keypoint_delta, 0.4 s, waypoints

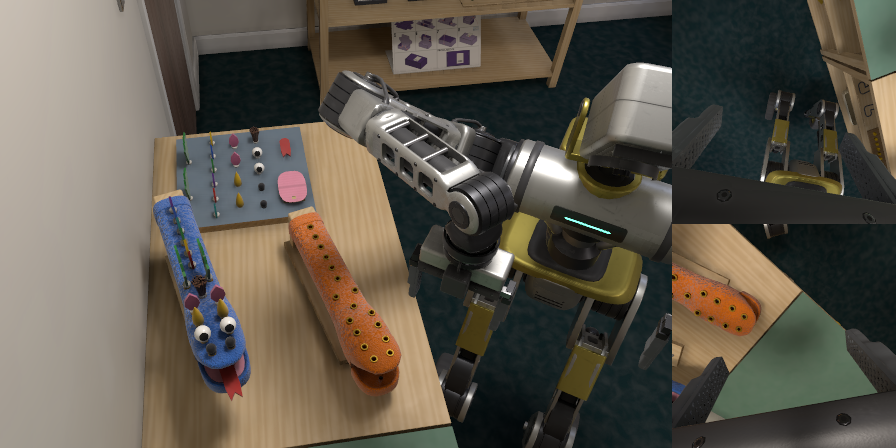R 172 763 510, 0 100 0, 89 0 -46, 110. L 456 738 383, 0 100 0, -89 0 46, 110. Base. Camera 1107, 0 76 65, 100 -1 0

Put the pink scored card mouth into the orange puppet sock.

L500500501 B515499398
